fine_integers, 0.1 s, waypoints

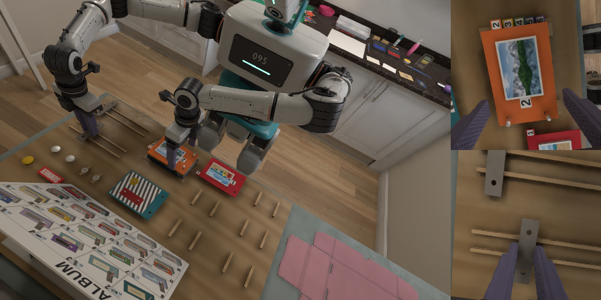R 515 -379 46, 0 0 -100, 0 100 0, 23. L 426 -72 72, 0 0 -100, -100 0 0, 105. Camera 793 135 684, -61 -12 -78, -47 86 23
51544,-37926,4596,9,31384,-66,2300,42568,-7202,7199,-22174,22239,0,10500

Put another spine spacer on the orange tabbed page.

50236,-33322,7017,-59,31388,-65,0,40658,-1686,8785,-22112,22270,-1,10800
